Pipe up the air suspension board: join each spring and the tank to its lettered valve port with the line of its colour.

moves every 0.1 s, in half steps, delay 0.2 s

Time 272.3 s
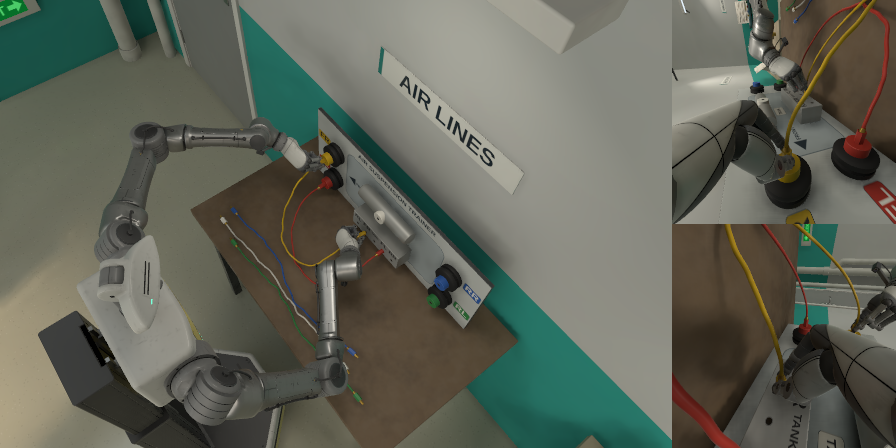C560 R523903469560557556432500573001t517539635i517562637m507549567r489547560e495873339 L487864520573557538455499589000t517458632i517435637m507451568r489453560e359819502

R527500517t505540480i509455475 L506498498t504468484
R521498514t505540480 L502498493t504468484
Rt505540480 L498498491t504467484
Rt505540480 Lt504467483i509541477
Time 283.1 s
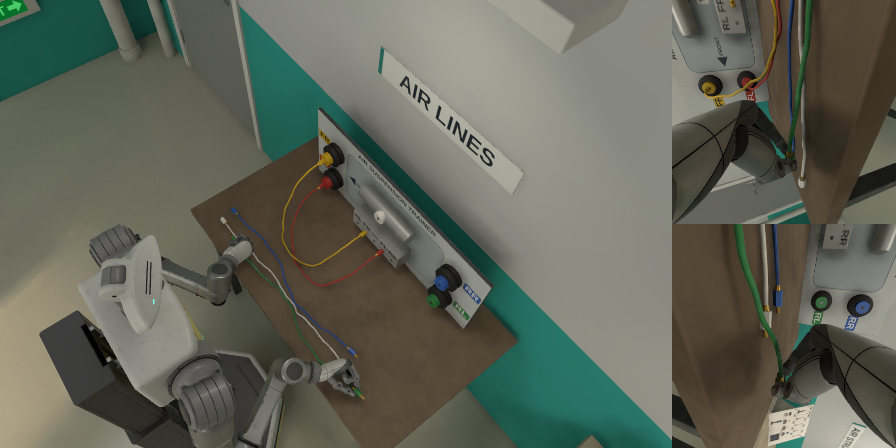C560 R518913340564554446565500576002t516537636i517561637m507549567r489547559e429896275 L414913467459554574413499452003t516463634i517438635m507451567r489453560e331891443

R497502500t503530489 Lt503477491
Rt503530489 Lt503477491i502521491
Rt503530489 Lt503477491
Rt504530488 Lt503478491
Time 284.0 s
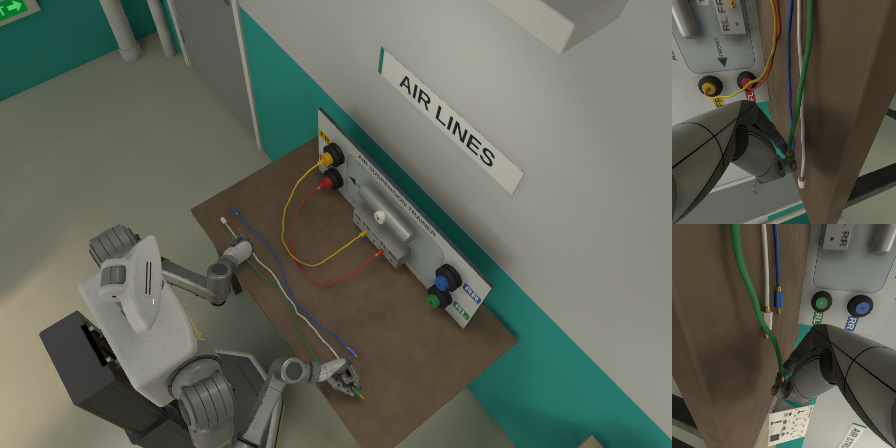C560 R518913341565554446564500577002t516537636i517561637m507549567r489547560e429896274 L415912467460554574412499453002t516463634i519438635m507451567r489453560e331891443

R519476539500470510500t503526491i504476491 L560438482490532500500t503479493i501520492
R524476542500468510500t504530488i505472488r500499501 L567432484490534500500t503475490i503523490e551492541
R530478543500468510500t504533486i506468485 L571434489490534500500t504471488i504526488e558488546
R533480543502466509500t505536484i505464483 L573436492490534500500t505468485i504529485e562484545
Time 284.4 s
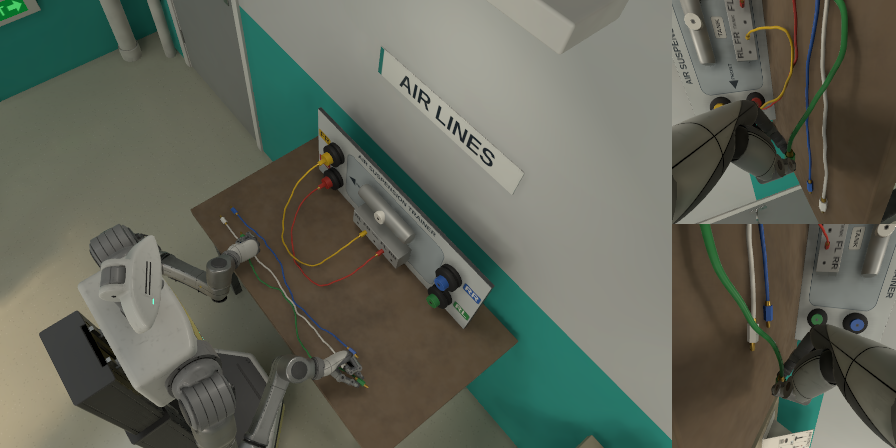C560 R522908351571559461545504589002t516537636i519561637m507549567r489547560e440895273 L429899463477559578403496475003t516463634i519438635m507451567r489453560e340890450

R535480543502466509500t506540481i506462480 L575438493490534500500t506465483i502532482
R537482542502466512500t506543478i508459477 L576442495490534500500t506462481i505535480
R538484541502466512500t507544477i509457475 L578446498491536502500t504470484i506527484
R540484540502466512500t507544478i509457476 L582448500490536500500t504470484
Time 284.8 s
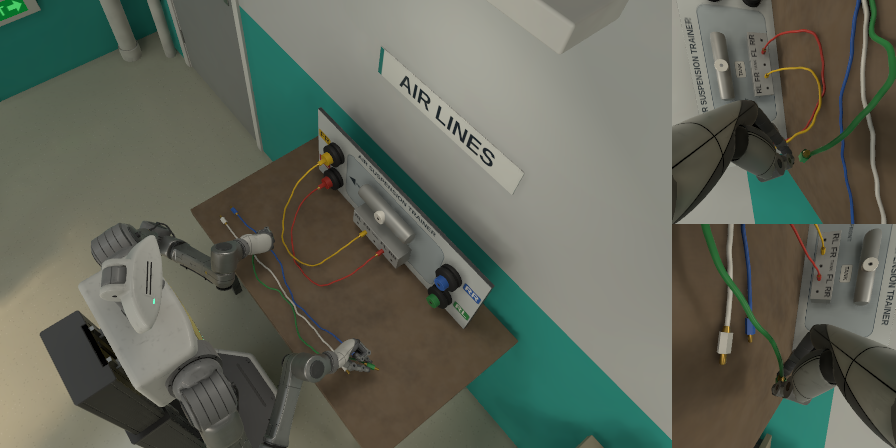C560 R529904360574563477524506597002t516537635i517561637m507549567r489546560e458890270 L444888462494564577400494498000t518455632i518445632m507451567r489453560e354886459

R541484541502466512500t507543478 L584454501488534502500t499504502i499494503m500502513r500503511
R541486541502466509500t506543478 L586462505488534502500t500501502i499496503
R541488541502468509500t506543478 L589470508489536499500t500500502
R541486541502468512500t506543478 L588480510489536499500t500498501i500502501r500500503
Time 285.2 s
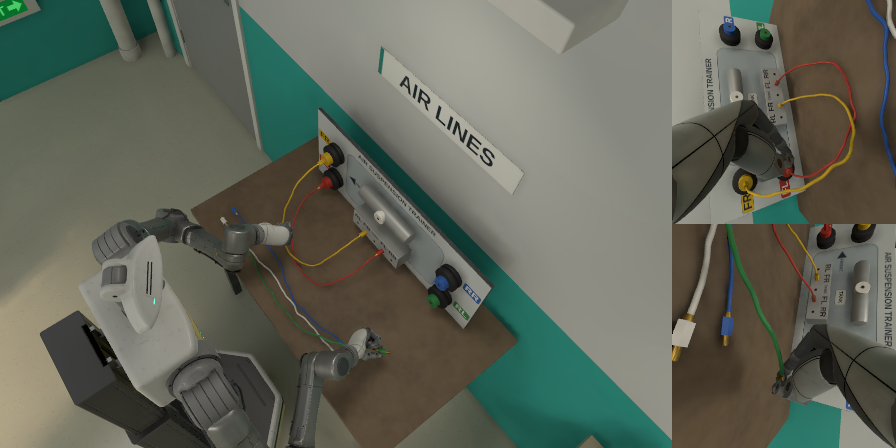C560 R540901371572570499495507600001t516538635i517561637m507549567r489546560e477879268 L466877462514570570404492527000t517457633i518442635m507453577r489457568e368879468

R539486538502468512500t506543478 L583492513490532500500t500498500i501505500
R525492521502480506500t506543478 L549500509494520499500t501483494i503518493m500500498r500500499
Rt506543478 Lt504468485i507532483m500500496r500500497
R496496498t506538482i508461480r500500499 Lt504470486i506529485
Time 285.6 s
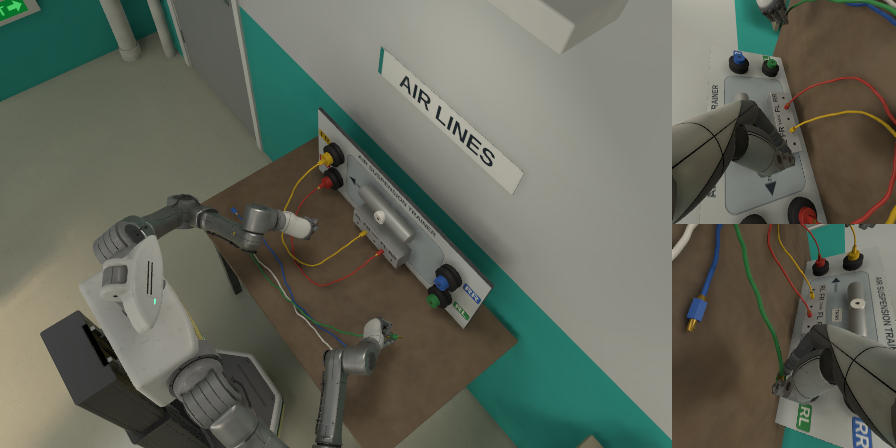C560 R548900380566574513475505597001t516538635i517561637m507549567r489546560e492867268 L483875463528574561413493548000t517456634i518444636m507453580r489456571e376871475

Rt504530488i506469486m500500499r500501498 L494496499500500500500t504480491i504519491m500500497r500500497
Rt503523492i504476491 Lt502489496i502510496m500500497r500500497
Rt503523492r500501500 Lt501499498i501501499m500500497r500500497
Rt504524492m500500501r500500501 Lm500500497r500500497
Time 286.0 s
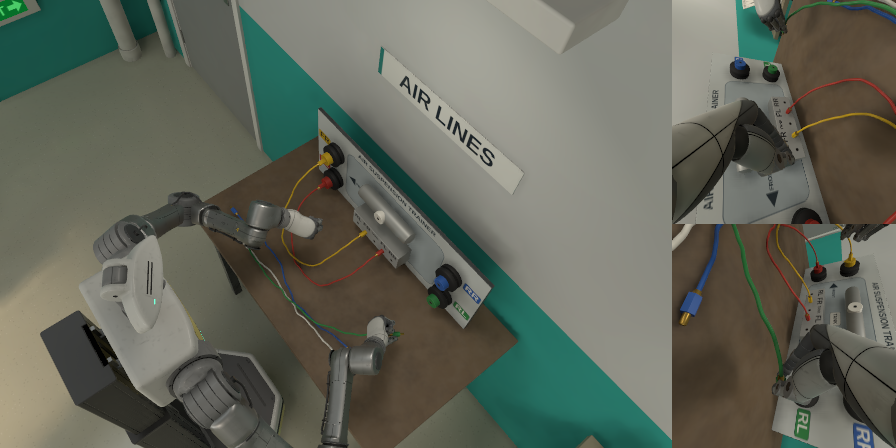C560 R547899379566574514475505597002t516538635i517561637m507549567r489547559e493867268 L483874463529574561413494549000t518454634i518444635m507453576r489456567e376871475

L497500500t500499498m500500497r500499497
R497498500 Lt500498499m500499498r500499499
Lm500499500r500499500
Lm500500501r500500501
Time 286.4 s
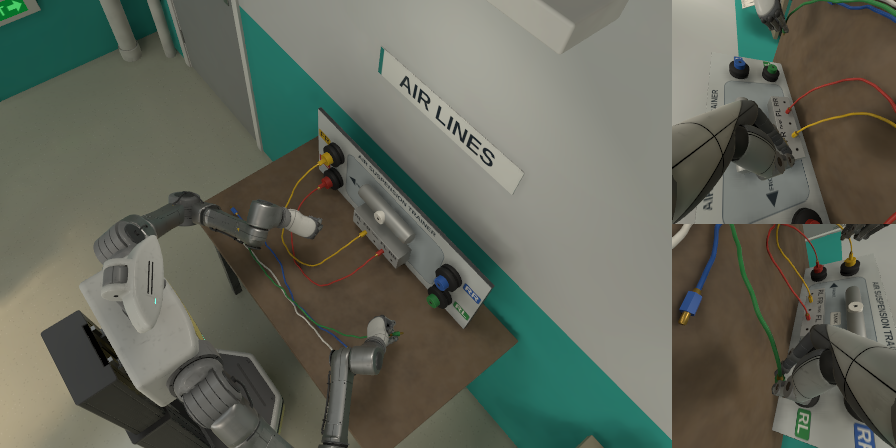C560 R547899380566574514475505597002t516538635i522562638m507549567r489547560e493867268 L483875463528574561413494548000t518456633i519443635m507453572r489456564e376871475

Lt499504501i499499501m500501509r500501508
Rt506523492i500475490 L492500496502498499500t498509501i498491501m500500507r500501506
Rt506523492 L476502489502492499500t498511501i498488501m500500506r500501506
Rt507524491 L456506481504484499500t498511500i499487500r500500502
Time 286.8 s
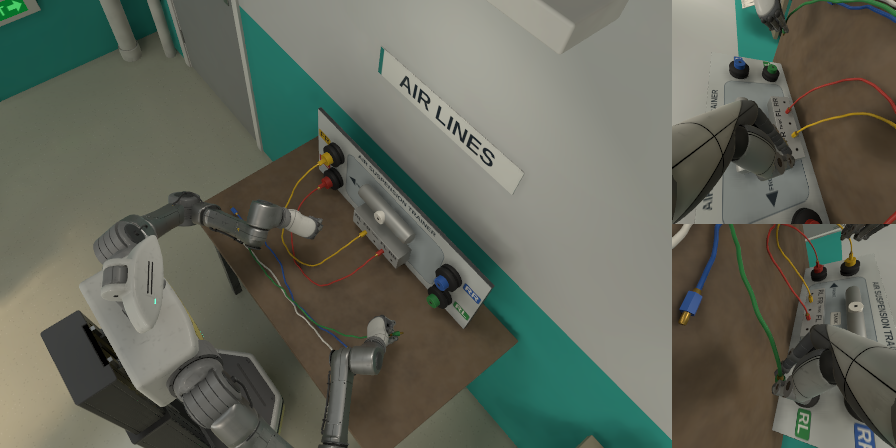C560 R547900380566574514475505597002t516538636i517562637m507549567r489547560e493867268 L482875463528574562412494547000t517462634i517439636m507453579r489456570e375871475

Rt507524491i505476491 L436512475507474499500
Rt507524491 L420520478507468499500
Rt507524491 L413526488509466498500i499498500
Rt507524491 L413532498510466500500
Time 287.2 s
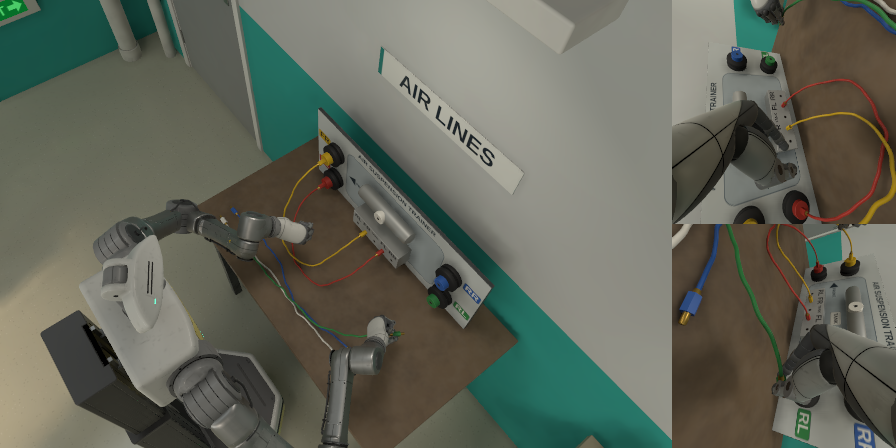C560 R547900379566574514475505597002t516538635i517562637m507549567r489547560e493867268 L468878459516571569405493529014t515470634i517428636m507453580r489457572e370878468

Rt507524491 L414538508510466500500
Rt507524491 L415540515510466500500
Rt507524491 L416542520508464501500t500499501
Rt506524491 L419546524508464501500
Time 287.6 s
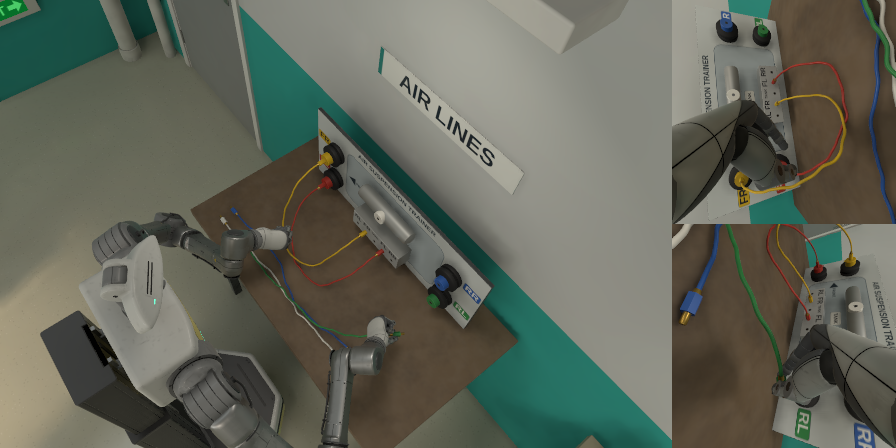C560 R547900380566574514475505597002t516538635i517562637m507549567r489547560e493867268 L451885461501566575401493508014t515471634i516428636m507453580r489457572e357885461

Rt506524491 L422548530510466500500t500499500
Rt506524491 L423548532510466500500e438504478
Rt506524491 L425548535510466500500
Rt506524491 L429550537510466500500
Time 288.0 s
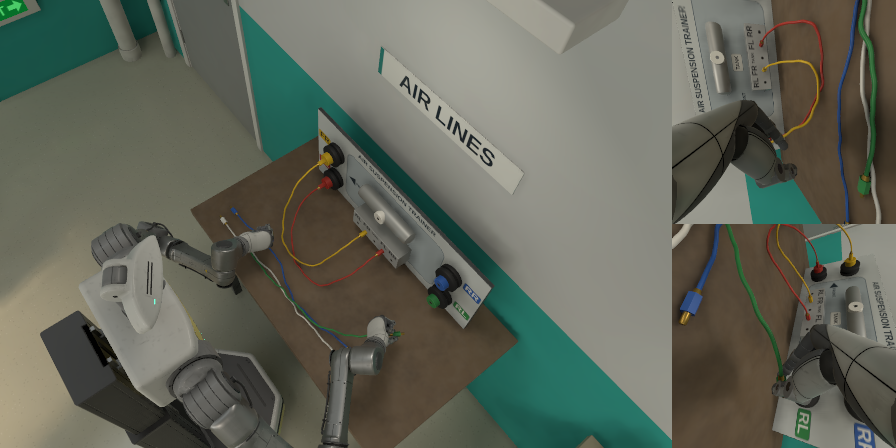C560 R547899380566574514475505597002t516537635i517562637m507549567r489547560e493867268 L431896468479561577403494478013t515469634i516428636m507453580r489457572e343888454

Rt506524491 L431552538510466500500
Rt507524491 L435554537509466498500
Rt507524491 L439558536509468498500e469502481
Rt507524491 L450554533507472499500e480502485
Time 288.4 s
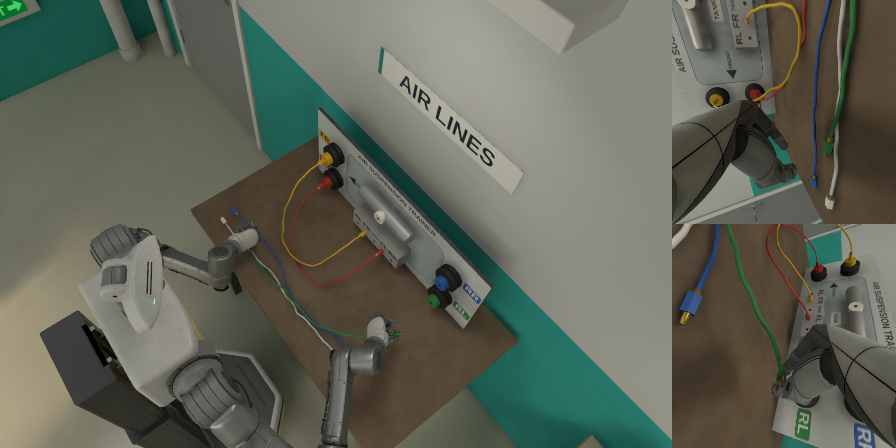C560 R547900380566574514475505597002t516537635i517562637m507549567r489547560e493867268 L418906475463557573410497457013t515470634i516428636m507453580r489457572e331888448

Rt507524491 L465540523506478501500e491502486
Rt507524491 L479524512503486500500e498502491
Rt507524491 L488512504e500502497
Rt507524491 L496502501
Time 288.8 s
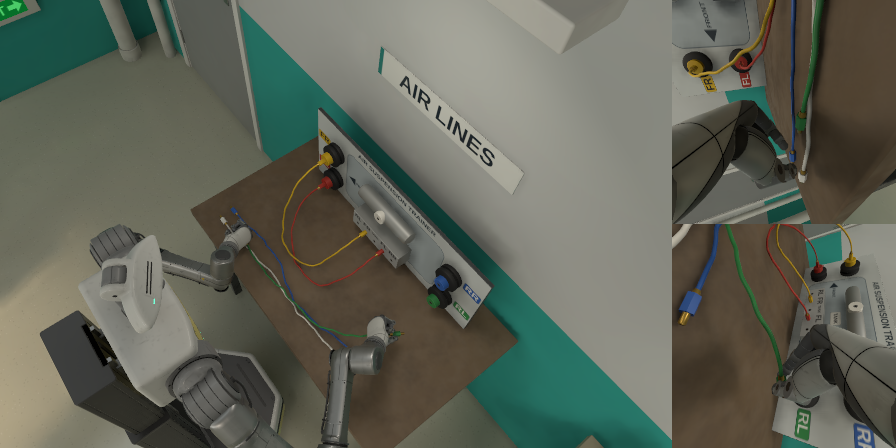C560 R547899380566574514475505597002t516538635i517562637m507549567r489547560e493867268 L409915481451554569418500442013t515470634i516428636m507453580r489457572e328889446

Rt507524491
Rt507524491
Rt507524491
Rt507524491
Rt507524491 L498498501
Rt507524491 L498496501
Rt507524491
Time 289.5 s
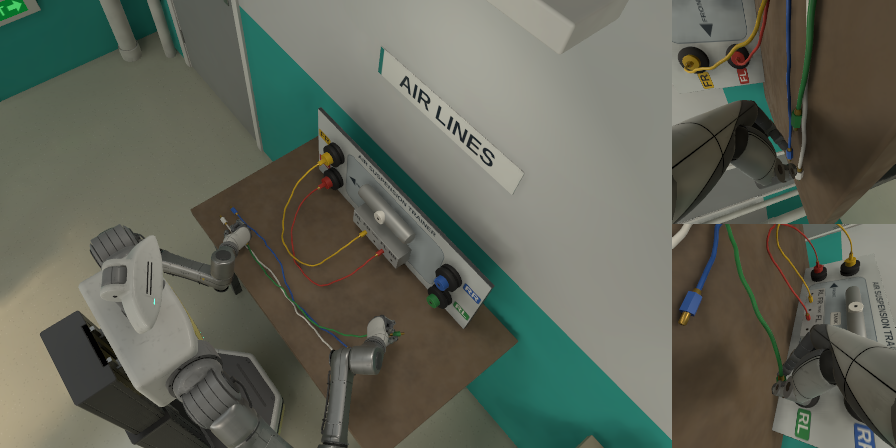C560 R547900380566574514475505597002t516538635i517562637m507549567r489547560e493867268 L409916481451554568418499442013t515470634i516428636m507453580r489457572e328889446

Rt507524491
Rt507524491i504476491
Rt507524491 L497500500i500503500
Rt507524492 L497506500t501496500i501506500
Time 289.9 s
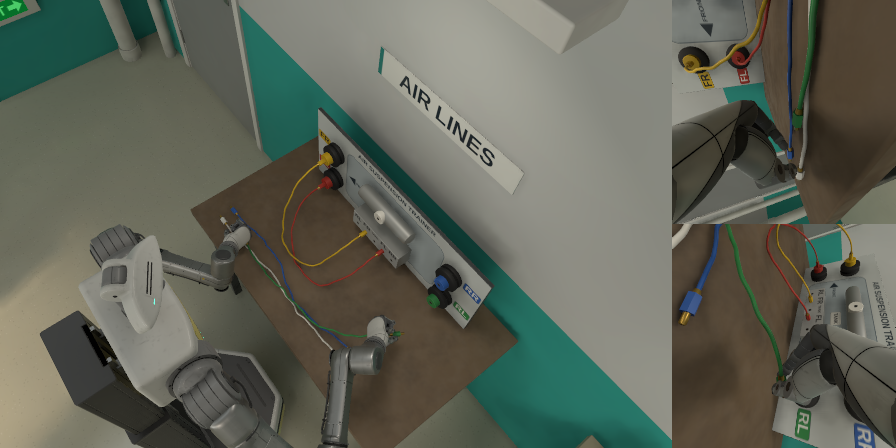C560 R547900380566574514475505597002t516538635i518562637m507549567r489547560e493867268 L409915481451554568418499442013t515470634i516428636m507453580r489457572e328889446

Rt507523491 L499514498i501506500
Rt507523492i501475490 L499522498i501506500
Rt508524491 L498528501t500497501i500506500
Rt508524491 L498522501502500499500t500497501i500506500
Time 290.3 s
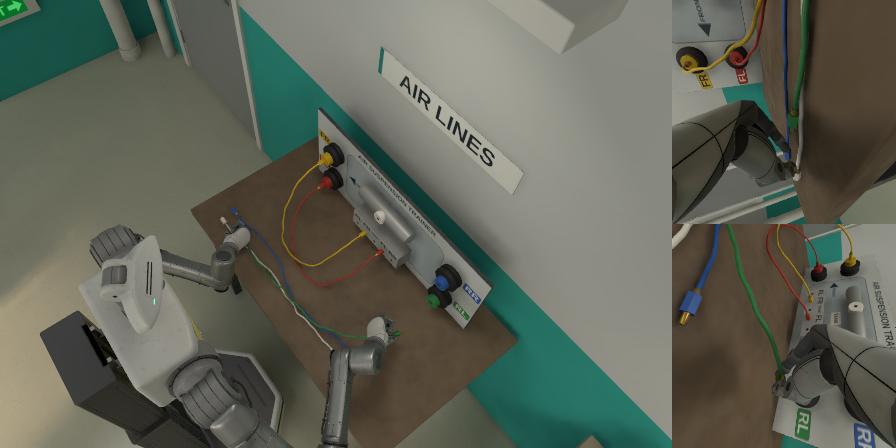C560 R547900380566574514475505597002t516538635i520562637m507549567r489547560e493867268 L409918481451554568419499442006t516466634i517434636m507453580r489457572e328889445

Rt508524492i503476491 L499512498t501496500i501507499
Rt508523492 L499508498t501494499i501507499
Rt508523492 Lt501494500
Rt508523492i498473489
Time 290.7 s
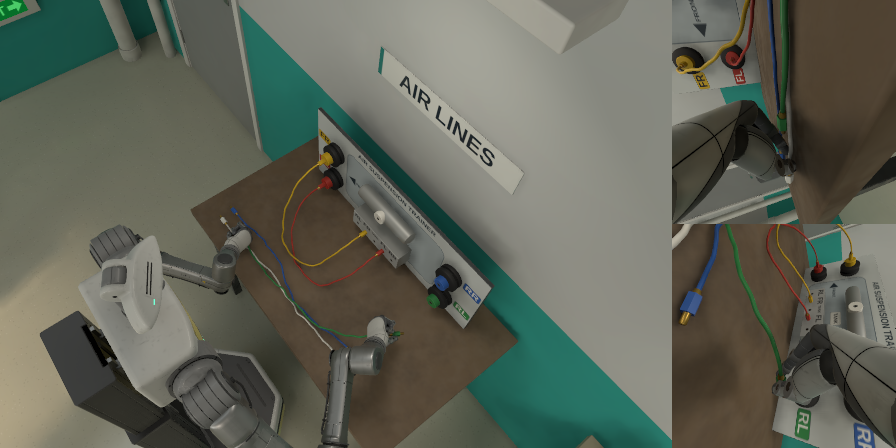C560 R547899379566574514475505597000t517539635i525561638m507549567r489547560e493867268 L409921481451553569419501442002t516463635i517438637m507453580r489457572e328889444

Rt509523492 L497506500t501493499i501508498
Rt509523492 L492502496497502500500t502490499i502509498
Rt510524491i503476491 L488496492497506500500
Rt510524491i504477491 L477496485499514498500t501491499i501507498
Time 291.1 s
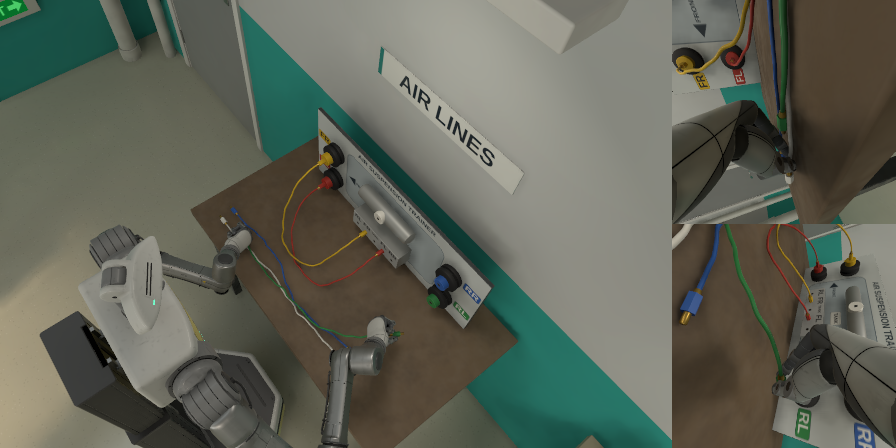C560 R547900380566574514475505597002t516538635i517562637m507549567r489547560e493867268 L409921481451553569418500442000t516461636i517442636m507453580r489457572e328889444

Rt510524491 L465496477500522500500t501489496i501511496r500500499
Rt510524491 L468498477500522500500t502481493i503520493m500500497r500500497
Rt510523491i504476491 L477502485500516500500t503475490i505525490
Rt510523492i504475491 L488504492500510500500t502481493i503519493m500500496r500500497e480482511
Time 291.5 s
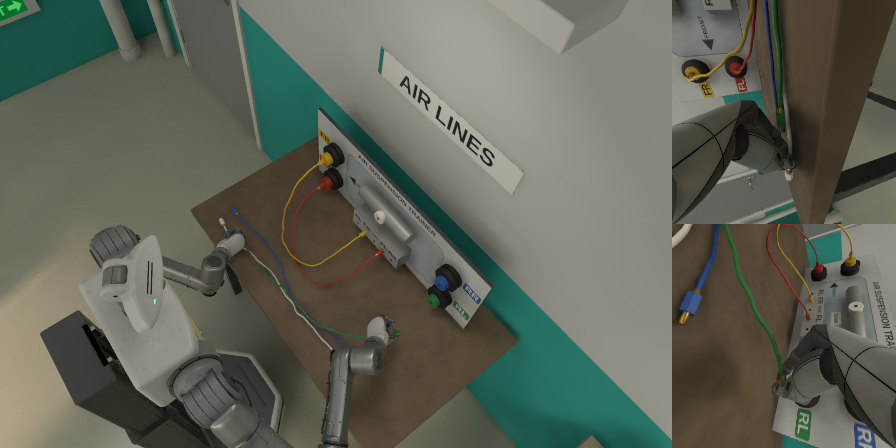C560 R547899380566574514475505597002t516539635i517563637m507549567r489547560e493867268 L404920477461554575411500454000t517460636i518441636m507453579r489457570e317884445

Rt510523492 Lt502484495i502514495m500500497r500500497
Rt510522492 Lt502484495m500500497r500500497
Rt510522492 L497500500t502484495m500500497r500500497
Rt510523492 Lt502482494i503517494m500500497r500499497
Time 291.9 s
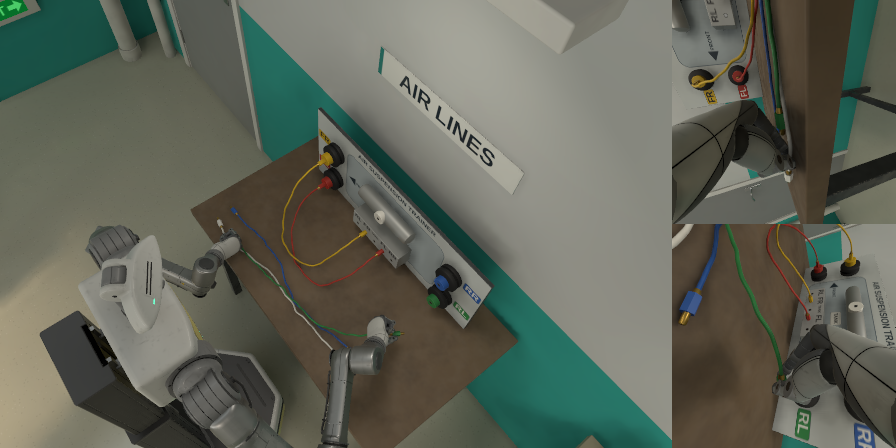C560 R547900380566574514475505597002t516539635i517563637m507549567r489547560e493867268 L403921476464553577409500458000t517460636i518442636m507453575r489457566e315882447

Rt510523492 Lt502480493i503519493m500500497r500499497
Rt510523492 Lt503478492i504521492m500500497r500499497
Rt510523492 Lt503475491i504522491m500500497r500499497
Rt510523492 Lt503473490i504524490m500499497
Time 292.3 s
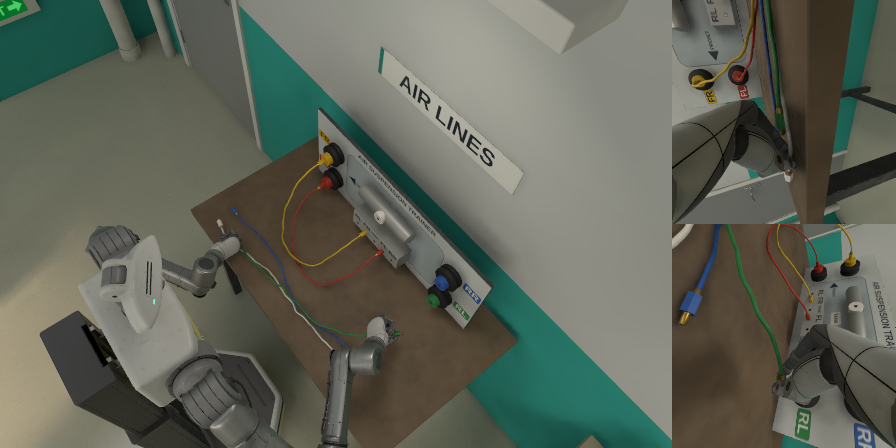C560 R547900380566574514475505597001t516539635i517563637m507549567r489547560e493867268 L403921476464554576409500458000t517460636i518443636m507453571r489455562e315882447

Rt510522492 Lt504472489i505525489r500499499
Rt510522492 Lt504472489r500499499
Rt510522492 Lt502480492i503518493m500500501r500499501
Rt510522492 Lt499498497i500499498m500501506r500501506
Rt510522492 Lt498514499i499481500m500501510
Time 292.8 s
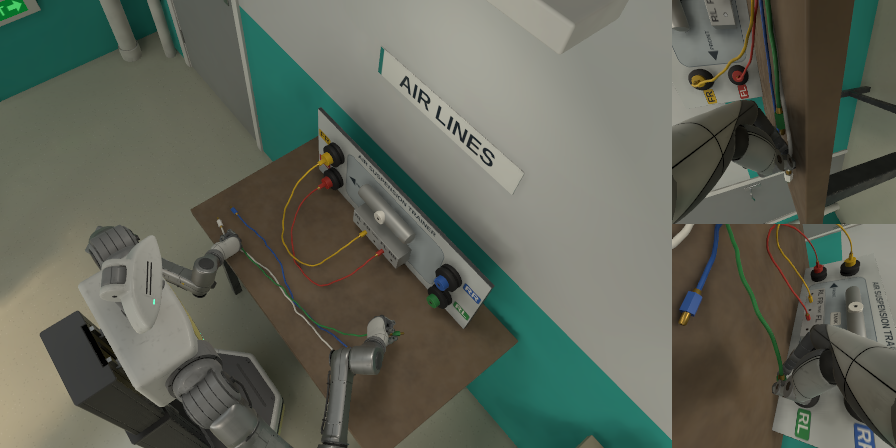C560 R547900380566574514475505597001t516539635i517563637m507549567r489547560e493867268 L403921476464554576409500458000t517460636i518443636m507452568r489454560e315882447

Rt510522492 Lt497518499i498478499m500499508r500503508
Rt510522492 Lt497518500i498477499m500500502r500501506
Rt510522492 Lt499508499i499484498m499500502
Rt510522492 Lt500502500i500496500r500500502
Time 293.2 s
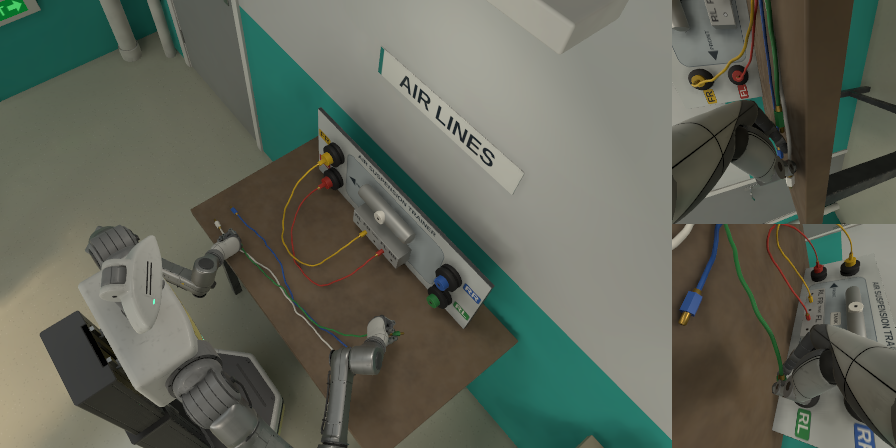C560 R547900380566574514475505597001t517539635i517563637m507549567r489547560e493867268 L403921476464554576409500458023t514476634i516422635m507452578r489457569e314882447

Rt510522492 Li500503501m500500503
Rt510522492 L501498494m500500502
Rt510522492 L504498489i500504500
Rt510522492 L506498482i500502500
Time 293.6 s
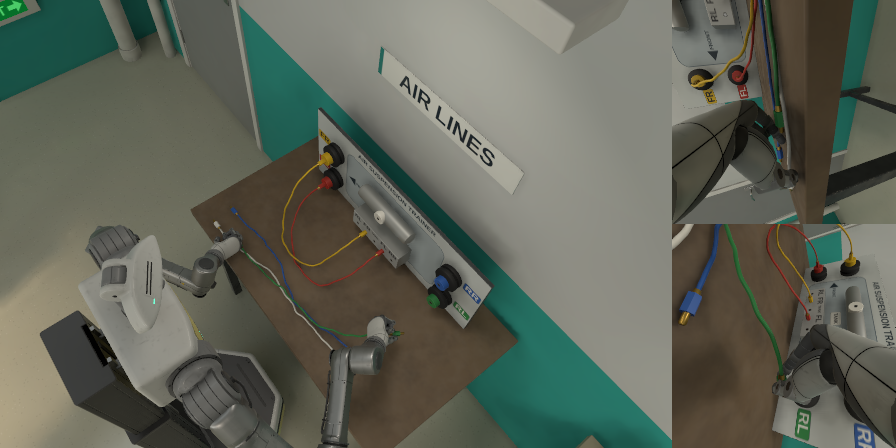C560 R547899380566574514475505597001t517539635i517563637m507549567r489547560e493867268 L403921476464554576409500458026t514478634i516419635m507453580r489457571e315882446

Rt510522492 L508498478
Rt510522492 L507498477
Rt510522492 L508498478
Rt510522492 L510498487
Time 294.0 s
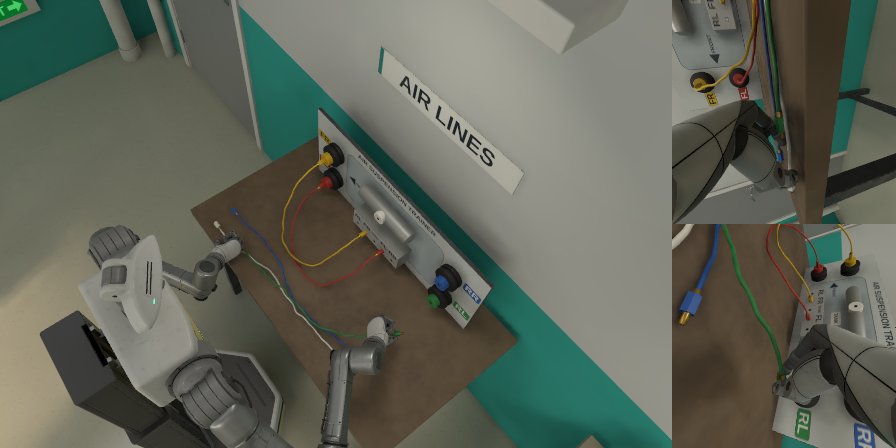C560 R547900380566574514475505597001t517539635i517563637m507549567r489547560e493867268 L405921471464554576409500458025t514478634i516420635m507453580r489457571e317885444

Rt510522492 L512500498
Rt510522492 L514500504
Rt510522492 L513500507
Rt510522492 L512498508
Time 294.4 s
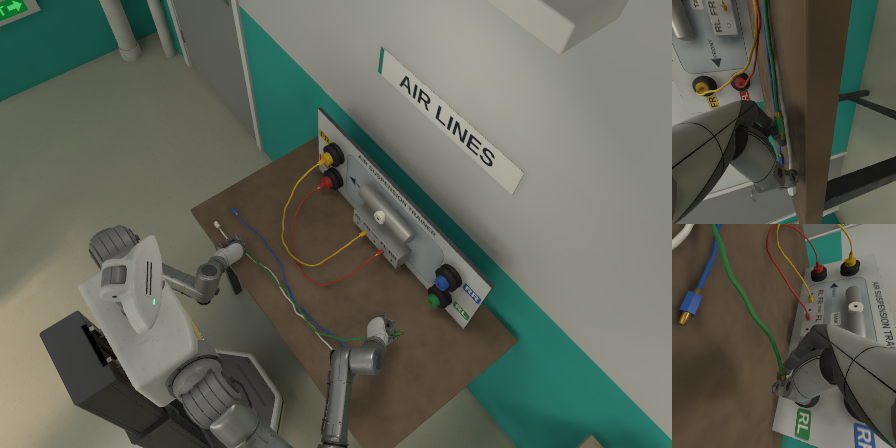C560 R547900380566574514475505597001t517539635i517563637m507549567r489547560e493867268 L407921470464554576409500458025t514478634i516421635m507453580r489457571e320886443

Rt510522492 L510498510
Rt510522492 L508492506
Rt510522492 L504486502e507498512
Rt510522492 L507478499500502500500
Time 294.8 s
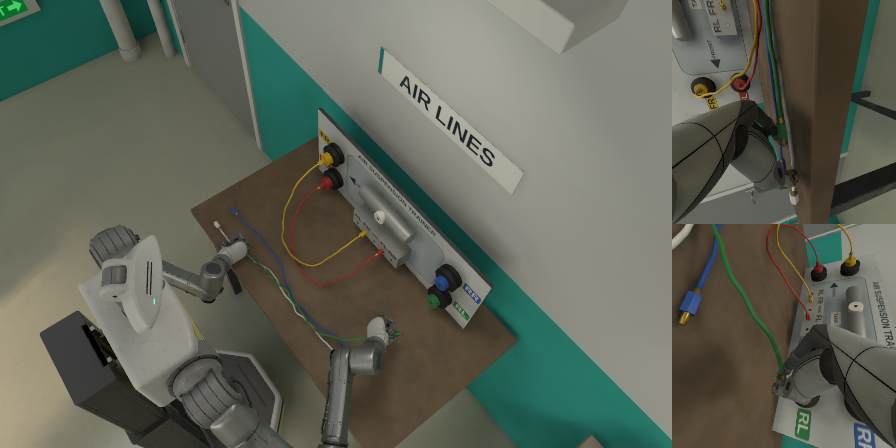C560 R547900380566574514475505597001t517539635i517563637m507549567r489547560e493867268 L410921472464553576409500458025t514478634i516421635m507453580r489457571e322887444

Rt510522492 L513474500500508500500
Rt510522492 L526476497500514500500
Rt510522492 L539484494499520498500
Rt510522492 L539490494499518498500
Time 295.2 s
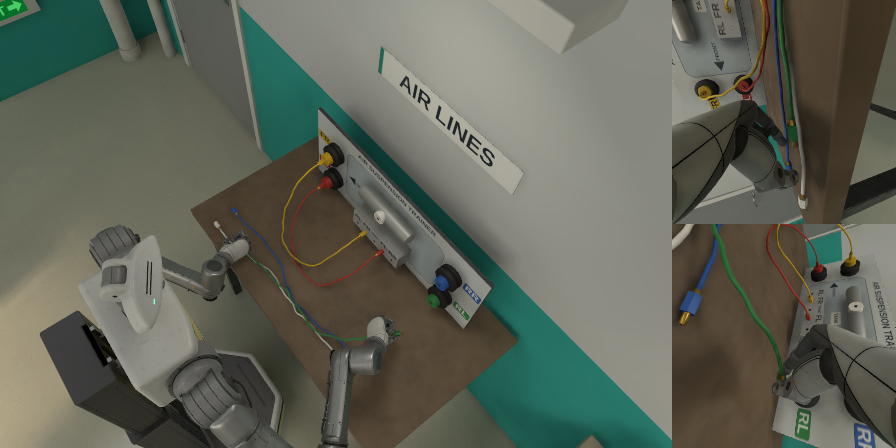C560 R547900380566574514475505597001t517539635i517563637m507549567r489547560e493867268 L414915472468554578407500463025t514478634i516421635m507453580r489457571e324886447

Rt510522492 L530490496500516500500
Rt510522492 L516494497500510500500
Rt510522492
Rt510522492
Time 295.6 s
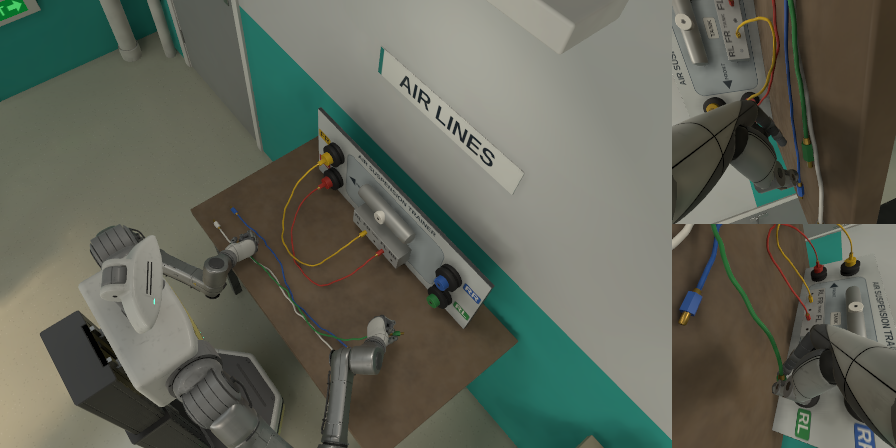C560 R547900380566574514475505597001t517539635i517563637m507549567r489547560e493867268 L421914471477554581404499474025t514478634i516421635m507453580r489457571e326886450

Rt510522492
Rt510522492 Lt500499500i500501500
Rt510522492 L498502494500492500500t501495500i500505500
Rt510522492 L498506488500482500500
Rt510522492 L499510483502474499500t501495500i500505500
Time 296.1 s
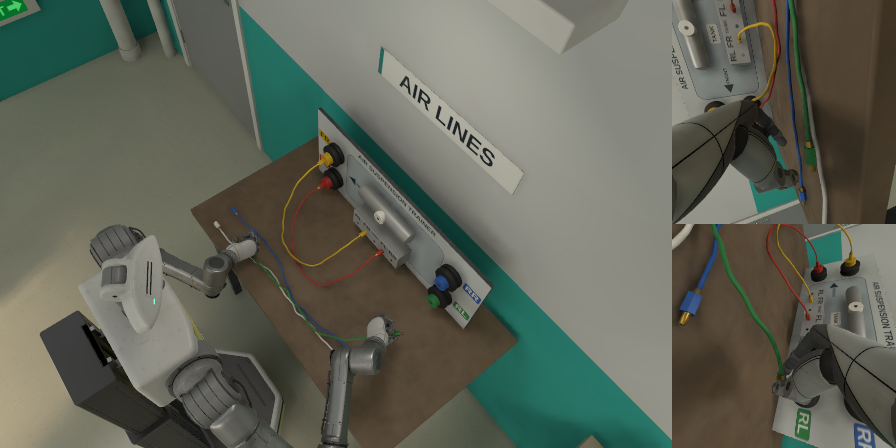C560 R547900380566574514475505597001t517539635i517563637m507549567r489547560e493867268 L421914471477554581404500473024t514477634i516421635m507453580r489457571e327887449

Rt510522492 L498512478502468499500t501495500i500505500e549536455
Rt510522492 L498514481500472500500t500496499i500505499m500500499r500500499
Rt510522492 L500514487501482502500t500500499i500501500m501500500r499500500
Rt510522492 L503514497t500499500i500501500m500500501r499500500
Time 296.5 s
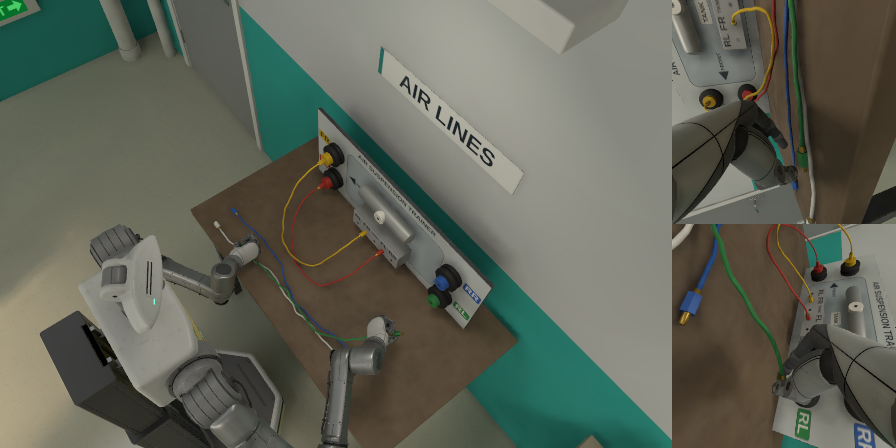C560 R547900380566574514475505597001t517539635i517563637m507549567r489547560e493867268 L421916467462554575411500454015t515471634i517427636m507453580r489457571e335893440

Rt510522492 L507510505500502500500t501492498i501508498m500500499r500500499
Rt510522492 L509506511499508498500t501483496i502517495m500500496r501500497
Rt510522492 L510508512499510498500t501484496m500500496
Rt510522492 L512508511500510500500t499506502i499493502m500500502r500500501
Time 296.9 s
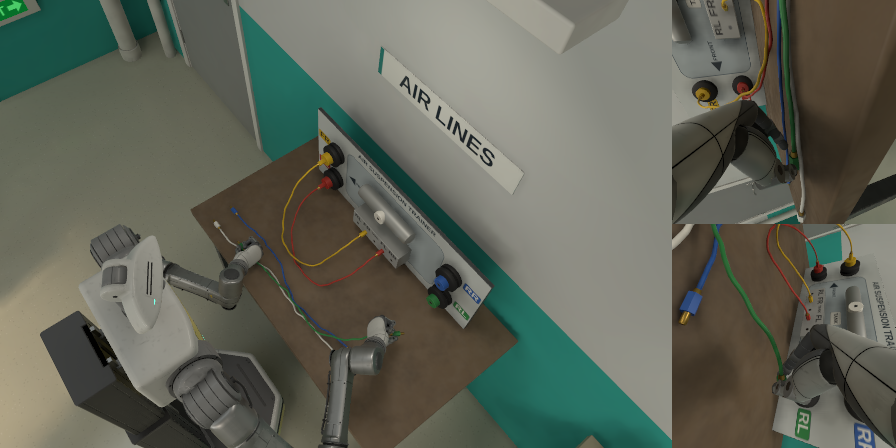C560 R547900380566574514475505597001t517539635i517563637m507549567r489547560e493867268 L422919467459553574413500451008t516467633i517433634m507453580r489457571e337894440

Rt510522492 L510510510500510500500t498510503i498488504m500500502
Rt510522492 L509510511500508500500t498509502i498487503m500500502
Rt510522492 L508504509t499505501i499496501m500500501r500500501
Rt510522492 L504500505t500500499i500499500
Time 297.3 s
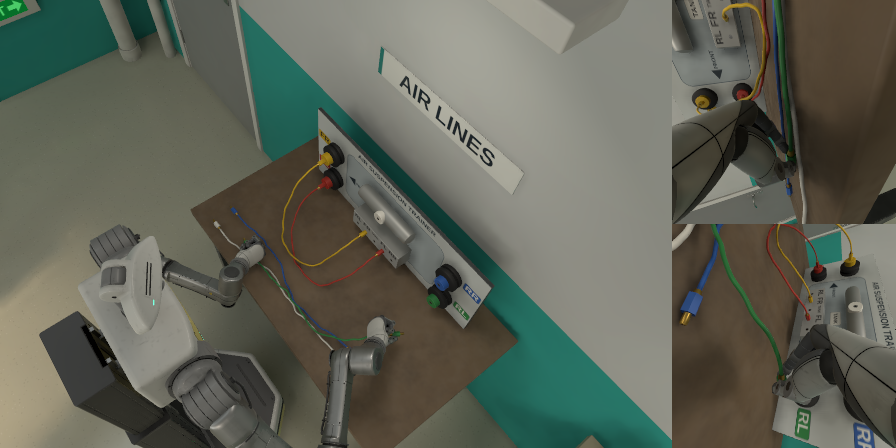C560 R547900380566574514475505597001t517539635i517563637m507549567r489547560e493867268 L425921470464553577409500458013t515470635i516430636m507453579r489457571e337893442

Rt510522492
Rt510522492 Lt500497499
Rt510522492
Rt510522492 Lt500500501i500501500
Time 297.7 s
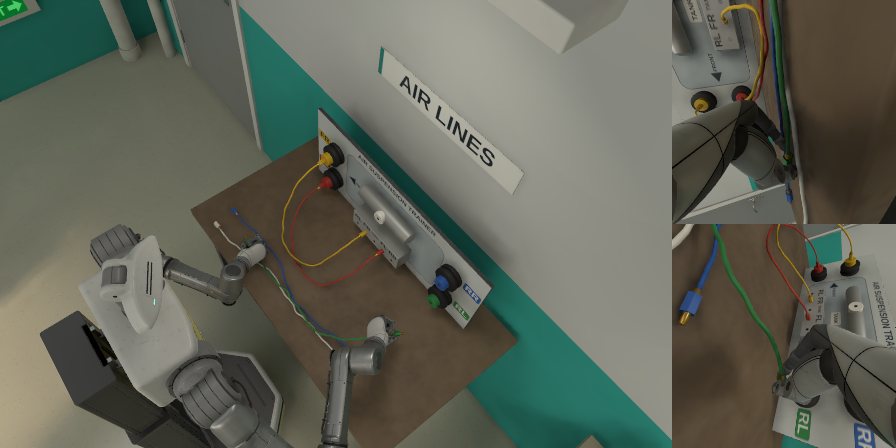C560 R547900380566574514475505597001t517539635i517563637m507549567r489547560e493867268 L426921470464553577409500458013t515471634i516430635m507453580r489457571e337893443

Rt510522492 L498506501t500497500i500504500
Rt510522492 L498514501t501496500i501505500
Rt510522492 L497520500t501494500i501505500
Rt510522492 L496524501i501506500
